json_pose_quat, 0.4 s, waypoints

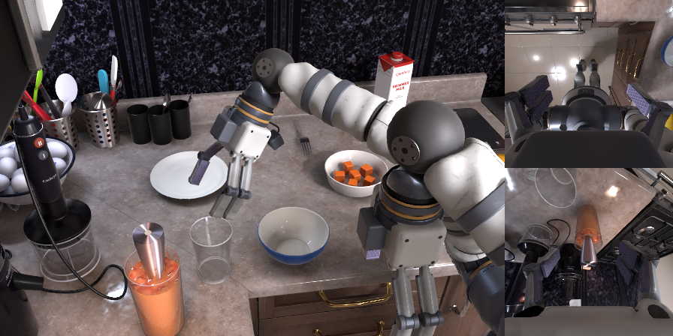R 482 -303 267, 51 24 -83, -38 92 3, 95. L 281 -16 319, 0 0 -100, 0 -100 0, 120. Camera 489 362 818, -10 -79 -60, -99 13 -1
{"right": {"position": [0.482, -0.303, 0.267], "rotation": [0.283, -0.181, 0.939, 0.072], "gripper": 0.095}, "left": {"position": [0.281, -0.016, 0.319], "rotation": [0.001, 1.000, 0.000, 0.002], "gripper": 0.120}}

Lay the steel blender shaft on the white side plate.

{"right": {"position": [0.542, -0.278, 0.253], "rotation": [0.363, -0.227, 0.899, 0.094], "gripper": 0.096}, "left": {"position": [0.281, -0.017, 0.319]}}
